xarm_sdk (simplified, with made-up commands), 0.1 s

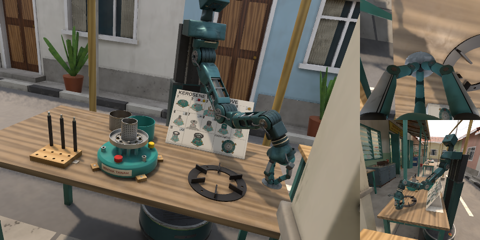R 637 177 78, 1 0 -100, -71 -71 -1, 7, tips 0 -10 151, 11 6 152, -12 7 152. Base. Camera 1328 -402 595, -90 23 -36, 20 97 12
arm.set_servo_cartesian([637.4, 177.5, 77.5, -179.6, -0.3, -44.9])
arm.set_gripper_position(42)
arm.move_thumb(0.0, -10.0, 151.3)
arm.move_index(10.8, 6.2, 151.7)
arm.move_middle(-11.5, 6.6, 151.7)
base.move(0.0, 0.0, 0.0)

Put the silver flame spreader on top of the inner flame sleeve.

arm.set_servo_cartesian([629.0, 177.1, 83.6, -180.1, 0.0, -44.4])
arm.set_gripper_position(56)
arm.move_thumb(0.0, 7.7, 140.3)
arm.move_index(-13.5, -8.4, 133.3)
arm.move_middle(13.2, -8.2, 133.2)
base.move(0.1, 0.0, 0.0)
